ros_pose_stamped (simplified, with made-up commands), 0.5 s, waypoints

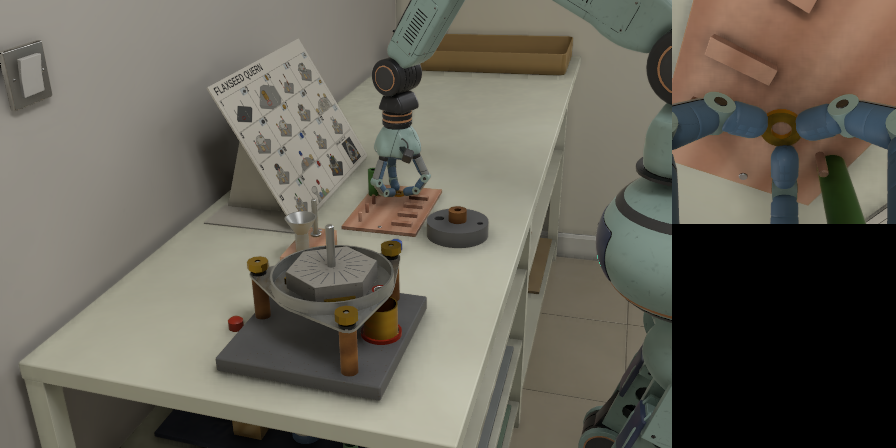R 513 -202 25, 1 0 -100, 100 -2 1, 21, tips 0 -20 132, 15 9 131, -15 9 132. Base. Camera 87 1248 647, 33 -85 -41, -94 -34 -5
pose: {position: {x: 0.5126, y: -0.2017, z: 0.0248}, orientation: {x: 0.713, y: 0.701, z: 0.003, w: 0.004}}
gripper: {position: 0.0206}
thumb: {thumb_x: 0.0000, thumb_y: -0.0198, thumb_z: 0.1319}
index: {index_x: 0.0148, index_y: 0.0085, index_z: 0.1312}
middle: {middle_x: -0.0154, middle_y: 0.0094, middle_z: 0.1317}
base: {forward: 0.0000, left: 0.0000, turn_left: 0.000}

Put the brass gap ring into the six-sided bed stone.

pose: {position: {x: 0.5105, y: -0.1913, z: 0.0327}, orientation: {x: 0.713, y: 0.701, z: 0.003, w: 0.003}}
gripper: {position: 0.0058}
thumb: {thumb_x: 0.0000, thumb_y: -0.0163, thumb_z: 0.1306}
index: {index_x: 0.0122, index_y: 0.0068, index_z: 0.1297}
middle: {middle_x: -0.0125, middle_y: 0.0064, middle_z: 0.1296}
base: {forward: 0.0000, left: -0.0001, turn_left: 0.000}
